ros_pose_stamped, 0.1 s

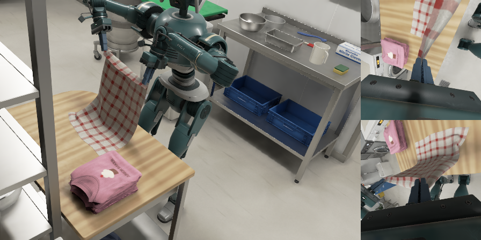R 363 -137 1146, 21 57 -80, 0 -82 -58, 2. L 359 153 1120, 36 0 -93, -93 1 -36, 2. Base. Camera 1255 1126 1892, -62 -52 -58, -71 69 14
right_pose: {position: {x: 0.3634, y: -0.1367, z: 1.1458}, orientation: {x: -0.948, y: 0.033, z: -0.098, w: 0.302}}
right_gripper: {position: 0.0023}
left_pose: {position: {x: 0.3591, y: 0.1534, z: 1.1199}, orientation: {x: -0.693, y: 0.698, z: -0.129, w: 0.127}}
left_gripper: {position: 0.0024}
base: {forward: 0.0000, left: 0.0000, turn_left: 0.000}

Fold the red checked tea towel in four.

right_pose: {position: {x: 0.3537, y: -0.1364, z: 1.1267}, orientation: {x: -0.952, y: 0.042, z: -0.075, w: 0.295}}
right_gripper: {position: 0.0000}
left_pose: {position: {x: 0.3495, y: 0.1537, z: 1.1009}, orientation: {x: -0.697, y: 0.701, z: -0.108, w: 0.107}}
left_gripper: {position: 0.0003}
